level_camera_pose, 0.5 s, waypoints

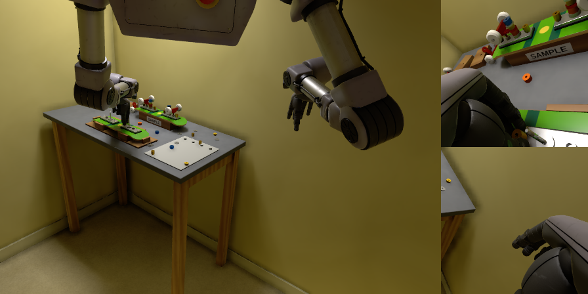R 286 342 979, 0 100 0, 9 0 100, 96, tips 15 -12 123, 26 105 124, 5 106 125, -16 106 122, -40 102 103. L -386 501 1256, 0 100 0, 7 0 -100, 8, tips 15 -34 125, 21 -58 126, 5 -57 125, -11 -40 66, -27 -38 60. Base. Camera 1348, 4 43 90, 100 -8 0
R571586495500600500509500600096t500500500i500500500m500500500r500500500l500500500 L404625564500600500507500400008t500500500i500500500m500500500r500500500l500500500 B500500500

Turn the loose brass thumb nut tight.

L403625564500600500414500449000t501482494i499507497m500509497r500500495l500500497
